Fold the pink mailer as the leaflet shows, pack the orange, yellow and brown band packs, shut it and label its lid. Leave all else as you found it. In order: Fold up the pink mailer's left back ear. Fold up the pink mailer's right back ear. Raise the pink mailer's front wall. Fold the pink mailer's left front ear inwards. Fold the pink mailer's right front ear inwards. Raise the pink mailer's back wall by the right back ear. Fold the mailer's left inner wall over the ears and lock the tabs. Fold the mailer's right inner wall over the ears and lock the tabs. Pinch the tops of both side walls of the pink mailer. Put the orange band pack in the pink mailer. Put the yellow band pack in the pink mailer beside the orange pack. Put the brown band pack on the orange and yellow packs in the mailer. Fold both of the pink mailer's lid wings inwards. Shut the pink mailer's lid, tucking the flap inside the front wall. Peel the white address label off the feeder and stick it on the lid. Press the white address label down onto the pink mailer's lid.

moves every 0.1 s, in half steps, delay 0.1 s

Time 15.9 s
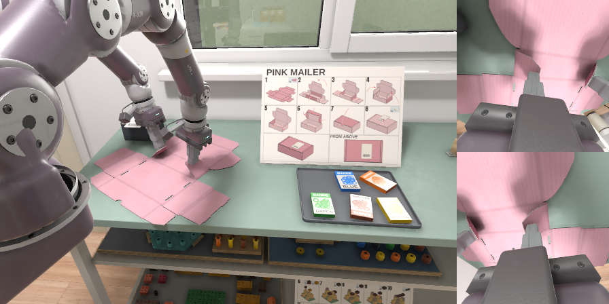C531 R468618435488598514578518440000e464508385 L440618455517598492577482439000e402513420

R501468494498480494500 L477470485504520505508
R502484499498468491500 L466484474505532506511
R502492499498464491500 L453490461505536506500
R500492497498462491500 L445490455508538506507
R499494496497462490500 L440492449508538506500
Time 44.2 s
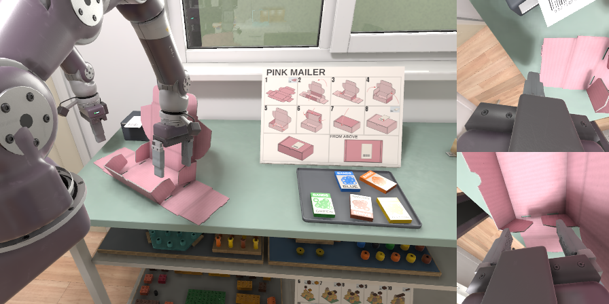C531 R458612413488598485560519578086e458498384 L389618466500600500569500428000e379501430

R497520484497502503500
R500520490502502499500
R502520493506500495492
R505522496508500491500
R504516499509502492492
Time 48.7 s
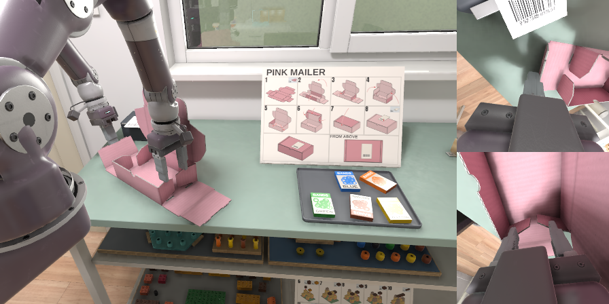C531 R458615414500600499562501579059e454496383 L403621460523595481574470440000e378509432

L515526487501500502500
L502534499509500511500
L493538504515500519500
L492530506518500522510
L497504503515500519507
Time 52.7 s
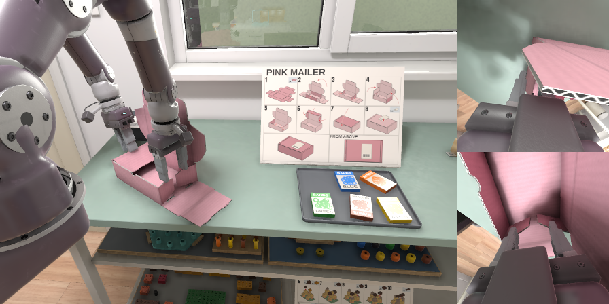C531 R458615414500600500561500579059e454496383 L421617444522596483574472439036e392500424

L517522489513500515505
L511534491518500522500
L506540495520498525500
R504524492 L502548499518498522500
L501552502515500519491
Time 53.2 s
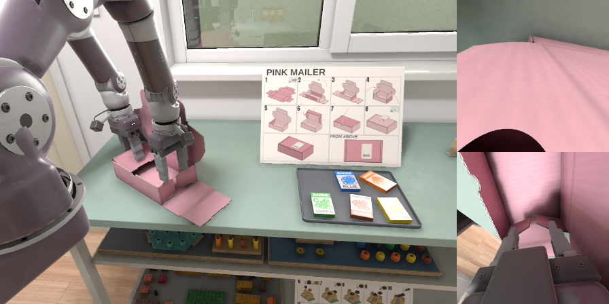C531 R458616414499600500562501579059e454496383 L423622441507600494577491437041e400501420

L498522507514500514500
L492504506512500511480
L491496508509500511500
L491494508508500509490
L491494508505500506490
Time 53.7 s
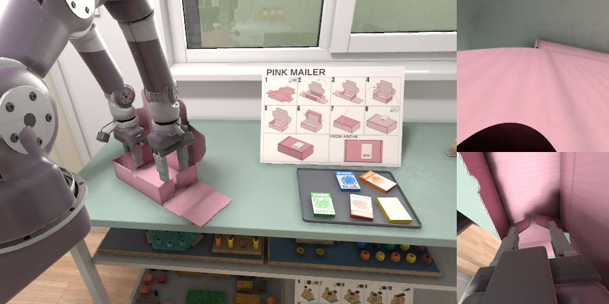C531 R459616414500600500562501579059e454496383 L422627443496600504577505436020e406506418

L494496505504500505491
hold
L497498503
L495502504
L495508504
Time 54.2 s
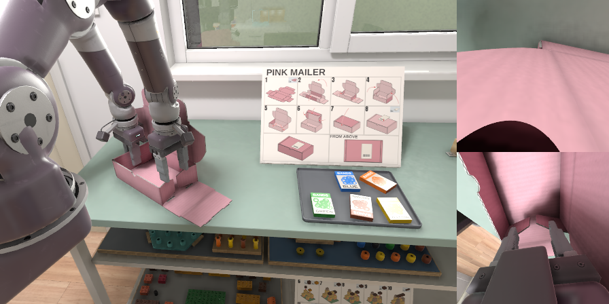C531 R459616414500600500562500579059e454496383 L421626444495600505577507436014e406505418

L494516505503500503504
L492522506
L492524506
L492520506500500503504
hold
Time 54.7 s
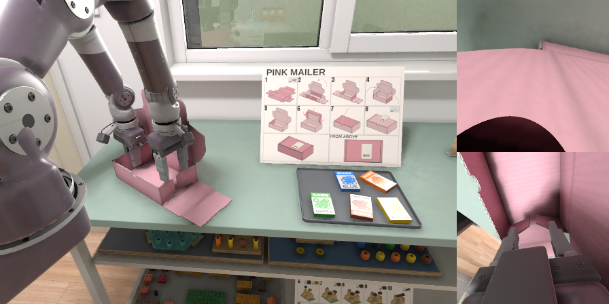C531 R458616414499600500562500579059e454496383 L421628444495600506577508437016e406507418

hold
hold
hold
R501510492497502500500
R501496492
R499486493499502498500
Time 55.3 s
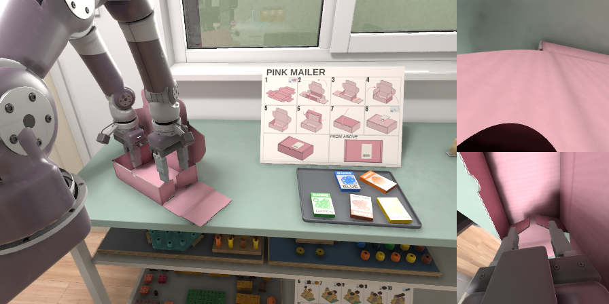C531 R459615414499600500562500578060e454496383 L421628444495600505577507436015e406507418

R499478498502504499496
R499476496502512499500
R502480490500522500493
R509486480500530500500
R514488470500534500493
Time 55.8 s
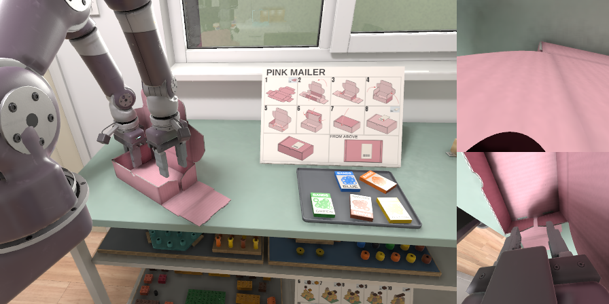C531 R459611412500600500569500572050e454491381 L421629445494600505577508436015e406508418

R519490466500536500500
R523492465499536498493
R523496468499536498500
R524498475500536500493
R522500479500536500500
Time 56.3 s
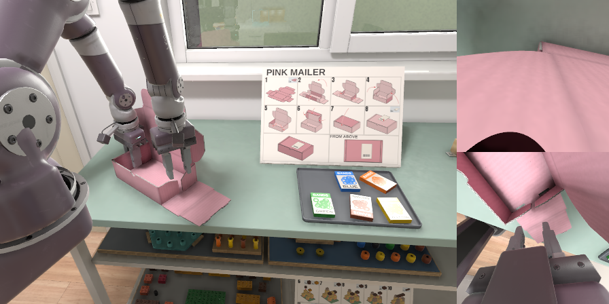C531 R465609404500600500589500546036e458487377 L421629445494600505577508436015e406508418

R523502478499536498493
R523502478499536498500
R525502480500536500493
R523502481500538500500
R523502481500538500494
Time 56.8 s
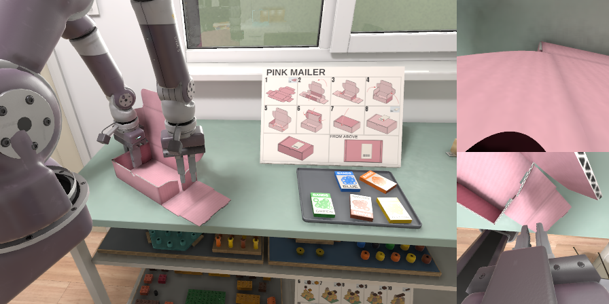C531 R471609398500600500599500513015e464486375 L421629445494600505577508436015e406507418

R523502481500536500500
R525504480499536498500
R526506481499536498500
R526508484500534500500
R527512486500534500500
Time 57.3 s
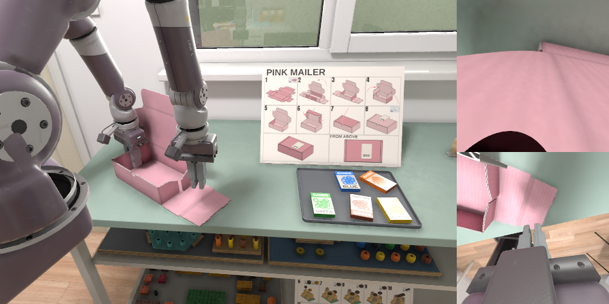C531 R478610393500600500598500479008e469487372 L421629445494600505577508436015e406507418

R527514486499534498503
R528516487499534498503
R530518489502534499489
R531520490502534499500
R529520492500532500500
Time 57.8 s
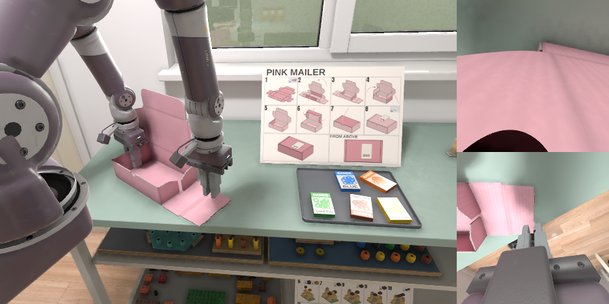C531 R487614390500600500586500449003e476490371 L421629445495600505577508436015e406507418

R519512495499520498500
hold
hold
R497498500500500500500
hold
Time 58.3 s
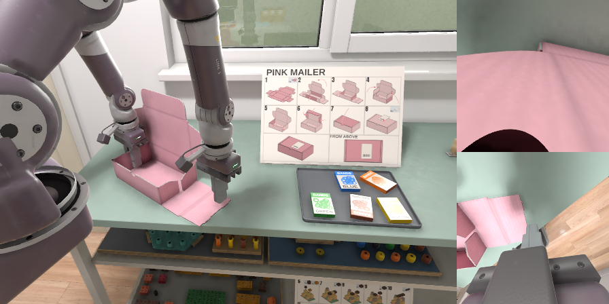C531 R491617389500600500577500437000e480493371 L421629445495600505577508436015e406507418

hold
R500524500
R503548500
R502550499
R502540499502502499500
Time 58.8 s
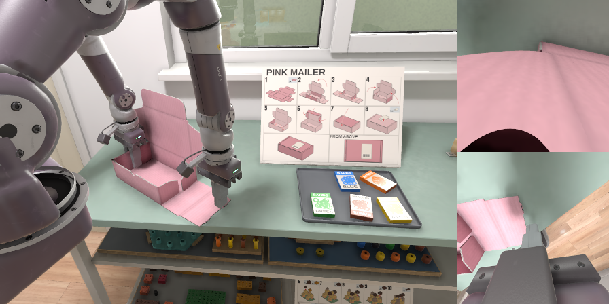C531 R491623389500600499577500436000e481498372 L421629445495600505577508436015e406507418

R499530498
R497522500
R497514503
R493508504
R488502507
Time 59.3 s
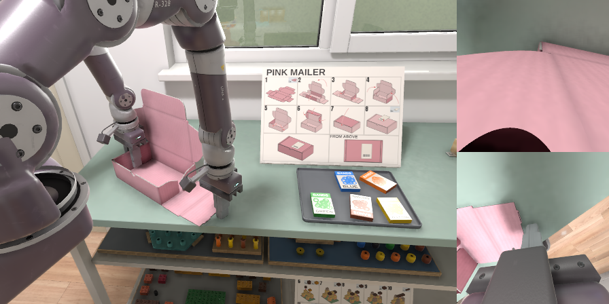C531 R491631389500600500577500436000e482505374 L421629445495600505577508436015e406507418

R482502512
R483498511501498502500
R489494506503498503500
R494486505505500506500
R494478505506500511500 L497508497
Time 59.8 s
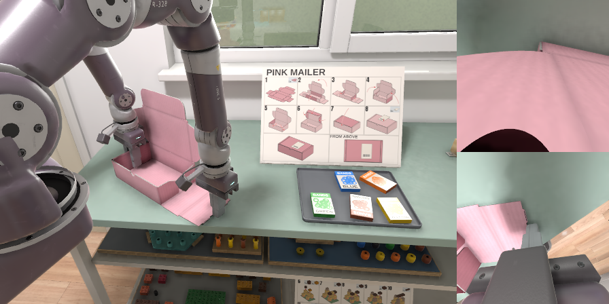C531 R489630390500600501577501436000e480505375 L421629445495600505577507436015e405508419

R491472505509500514500
R489472509511500514500e508480475
R485472513514500514500e507482476
R483472517515500516500e501486476 Le506510498
R477474522514500517500
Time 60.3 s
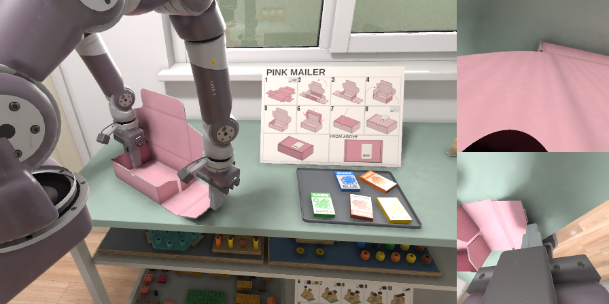C531 R487624392490599509576513436000e482500369 L421629445495600505577507436015e405508419

R470480527513500515500
R463490530511500514500
R460500533510500512500
R464510532508500509500
R472514523
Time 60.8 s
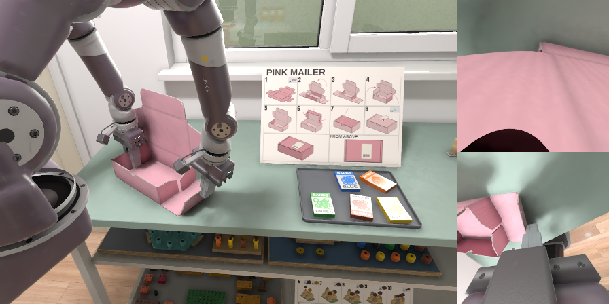C531 R480620398478596518574529439000e480499367 L420629445495600505577507436015e405508419

R486526511499500498500
R499534498492500491500
R508536491486500483500
R510530490482500478510
R506508495485500481507
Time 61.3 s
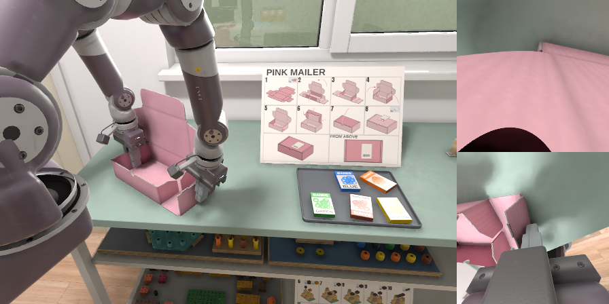C531 R478627400482597514575523438000e477505372 L421629445495600505577507436015e405508419

R500484500490500488515
R497468503
R494462502499500496526
R492460506
R488462510497500497515
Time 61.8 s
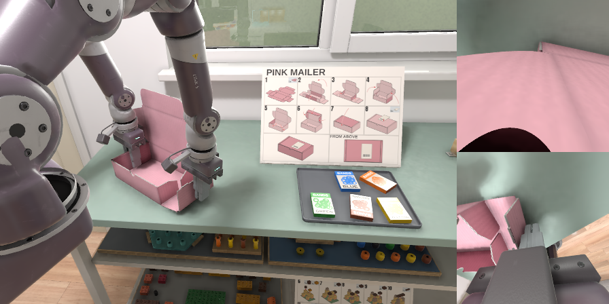C531 R478623400492599507576510436017e474499377 L421629445495600505577507436015e405508419

R481466515496500495500
R478472518495500494500
R474474522494500492500
R471476524492500491500
R472482526492500491500
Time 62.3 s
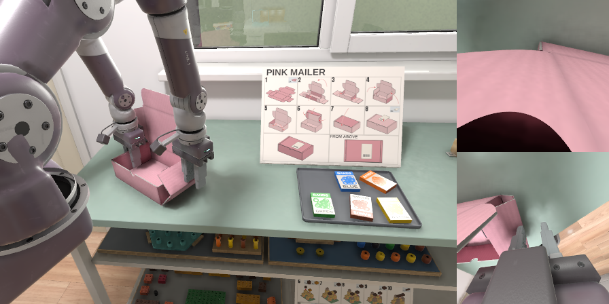C531 R473614404497600503577504436031e467492378 L421629445495600505577507436015e405508419

R473488524492500491500
R478494521494500492500
R485500513495500494500
R491508508498500494500
R495514504
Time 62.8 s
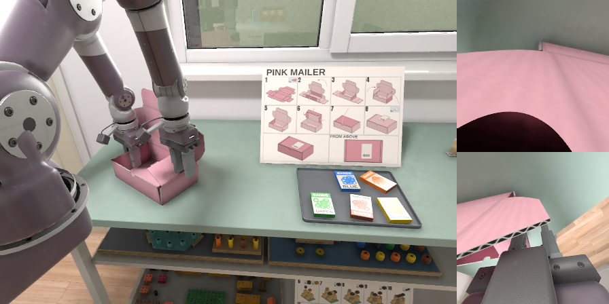C531 R467611409504600496577494436031e458491381 L421629445495600505577507436015e405508419

R497518505
R497522505
R498524504
R501528502
hold
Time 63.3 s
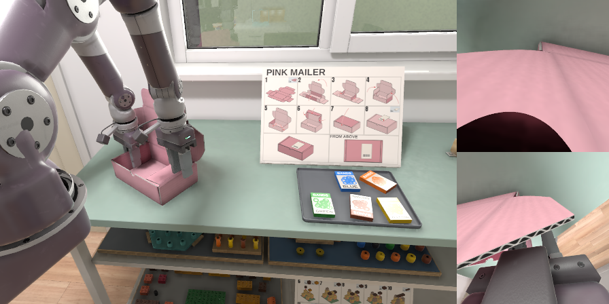C531 R465613410505600497577494436031e457493382 L421629445495600505577507436015e405508419

hold
hold
hold
R494518499507500512496
R487516500517500524491
